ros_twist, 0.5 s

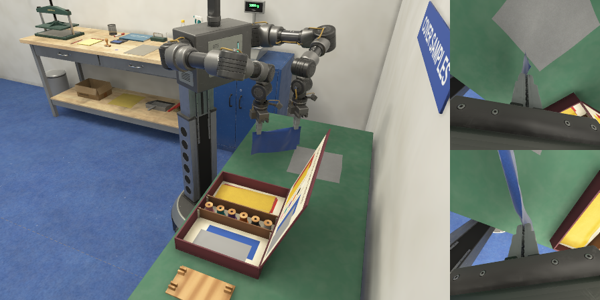R 406 -40 1004, -1 0 -100, 88 -47 -1, 2. L 494 126 1005, 0 0 -100, 88 -47 0, 2. Base. Camera 1244 -1015 1752, -61 56 -56, 67 74 0

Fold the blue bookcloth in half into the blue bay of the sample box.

right_twist: {linear: {x: 0.000, y: 0.000, z: 0.000}, angular: {x: 0.00, y: 0.00, z: 0.00}}
right_gripper: {position: 0.001}
left_twist: {linear: {x: 0.000, y: 0.000, z: 0.000}, angular: {x: 0.00, y: 0.00, z: 0.00}}
left_gripper: {position: 0.000}
cmd_vel: {linear: {x: 0.000, y: 0.000}, angular: {z: -0.599}}
